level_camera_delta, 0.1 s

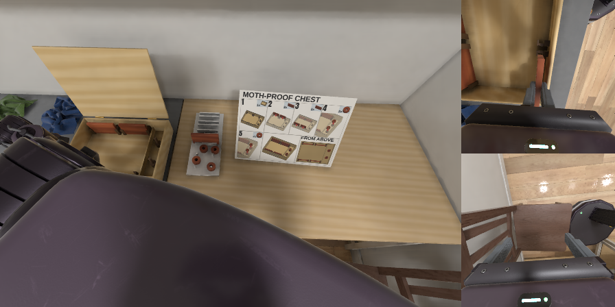R 531 655 -366, 0 100 0, -100 0 4, 110. L -595 641 314, 0 100 0, -4 0 -100, 11. Base. Head 27 61. Camera 1568, 0 87 49, 100 0 0

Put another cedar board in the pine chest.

R500500500500500500500 L500504499500500500489 B500500500
